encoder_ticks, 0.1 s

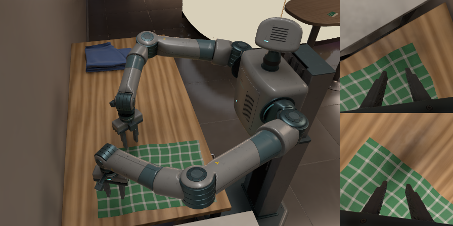R joints 97 19 -104 91 -84 80 -47, 627 -61 907, -1 -4 -100, -89 -46 3, 47. L joints 94 29 -104 77 98 -76 -65, 718 190 891, 0 -5 -100, 93 -36 2, 47. Torso joints 678. Base. Camera 652 892 1972, -16 -71 -68, -98 21 0
3151,2269,861,3087,1092,2959,1515,47,3120,2380,862,2920,3166,1178,1309,47,678,0,0,2048

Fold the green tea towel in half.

3128,2261,858,2987,1088,2945,1553,47,3107,2351,857,2852,3164,1173,1355,47,678,0,0,2048
